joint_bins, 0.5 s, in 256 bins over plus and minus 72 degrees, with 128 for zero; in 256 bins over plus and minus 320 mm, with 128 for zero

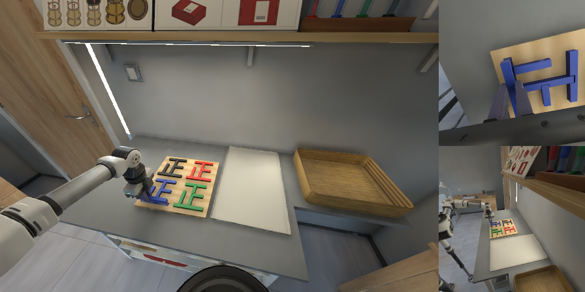R joints -96 102 98 109 82 78 -94, 591 323 58, 1 1 -100, 99 -12 1, 13. Torso joints 617. Base. Head 3 38. Camera 256 5 601, 79 4 -62, 5 -100 0

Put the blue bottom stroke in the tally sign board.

128 128 129 128 128 128 128 0 128 128 128 128 128 128
